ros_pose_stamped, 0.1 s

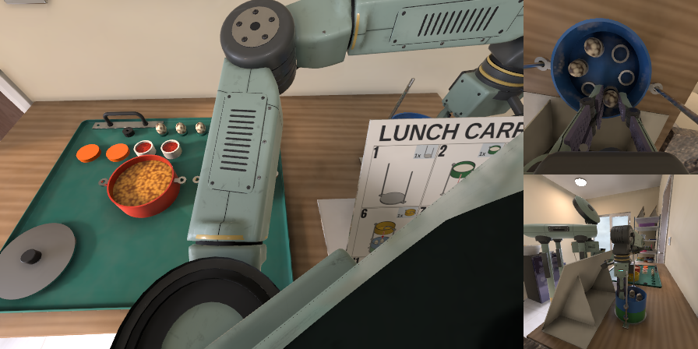R 285 -507 97, 0 0 -100, -35 -94 0, 24. Base. Head -33 55. Camera 217 -39 438, 48 -31 -82, -54 -84 0
pose: {position: {x: 0.2848, y: -0.5069, z: 0.0970}, orientation: {x: -0.984, y: 0.178, z: -0.001, w: 0.001}}
gripper: {position: 0.0238}
base: {forward: 0.0000, left: 0.0000, turn_left: 0.000}
head: {pan: -0.576, tilt: 0.958}

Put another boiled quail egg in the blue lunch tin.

pose: {position: {x: 0.2839, y: -0.5064, z: 0.0860}, orientation: {x: -0.984, y: 0.179, z: -0.001, w: 0.001}}
gripper: {position: 0.0227}
base: {forward: -0.0001, left: 0.0000, turn_left: 0.000}
